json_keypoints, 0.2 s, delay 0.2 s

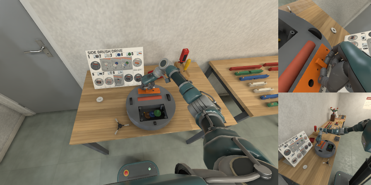R 586 -130 881, -4 8 -100, -3 100 8, 3, tips 18 33 106, 18 58 108, 7 45 63, -10 43 56, -22 42 50. Base. Camera 127 -14 1491, 58 -8 -81, -14 -99 0
{"arm": {"points": [591.0, -138.9, 1000.2, 586.5, -141.0, 879.7, 585.9, -118.1, 881.5], "thumb": [18.1, 33.5, 106.2], "index": [18.3, 58.2, 107.7], "middle": [6.5, 44.7, 62.7], "ring": [-9.9, 43.2, 55.6], "little": [-21.8, 41.8, 50.5]}, "base": [0.0, 0.0, 0.000]}

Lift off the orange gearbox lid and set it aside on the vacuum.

{"arm": {"points": [612.5, -139.3, 980.4, 609.0, -140.6, 860.1, 608.5, -120.7, 861.5], "thumb": [18.7, 41.0, 102.2], "index": [20.5, 49.6, 103.9], "middle": [6.5, 44.2, 63.0], "ring": [-10.0, 43.5, 55.4], "little": [-21.4, 41.8, 50.5]}}
